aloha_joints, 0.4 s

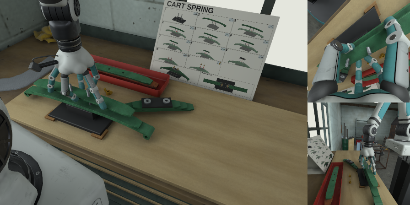R joints -33 24 126 0 30 24, 412 228 109, 0 0 -100, 99 15 0, 34, tips 0 -30 147, 91 -31 144, 13 18 146, -13 18 146, -98 -33 141. Torso joints 766. Base. Camera 62 -237 546, 65 38 -66, 52 -85 2
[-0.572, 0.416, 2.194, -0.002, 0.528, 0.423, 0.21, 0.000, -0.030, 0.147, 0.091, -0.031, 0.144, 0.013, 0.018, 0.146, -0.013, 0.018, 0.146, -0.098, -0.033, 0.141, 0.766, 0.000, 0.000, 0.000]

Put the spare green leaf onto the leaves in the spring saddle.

[-0.577, 0.458, 2.191, -0.003, 0.491, 0.429, 0.12, 0.000, -0.008, 0.135, 0.089, -0.029, 0.145, 0.016, 0.001, 0.139, -0.013, 0.000, 0.139, -0.100, -0.032, 0.140, 0.766, 0.000, 0.000, -0.001]
